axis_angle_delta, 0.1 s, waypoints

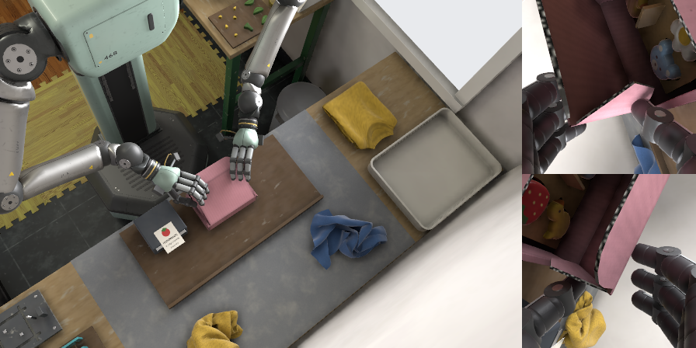R 482 -35 121, 81 42 -40, 16 50 85, 38, tips 0 -29 145, 23 27 147, 0 27 147, -23 27 147. L 496 125 102, 73 -63 -27, -3 37 -93, 38, tips 0 28 145, 23 -27 147, 0 -27 147, -23 -27 147. Base. Camera 837 -249 1484, -21 29 -93, 60 79 11

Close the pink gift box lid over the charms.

right position: 0.0 0.0 0.0; rotation: 0.73 -0.66 0.17 0.1; gripper: 3.7; thumb: 0.0 0.0 0.0; index: 0.0 -0.1 0.0; ring: 0.0 0.0 0.0
left position: 0.0 0.0 0.0; gripper: 3.8; thumb: 0.0 0.0 0.0; index: 0.0 0.1 -0.1; middle: 0.0 0.0 0.0; ring: 0.0 0.0 0.0
base: 0.0 0.0 0.0
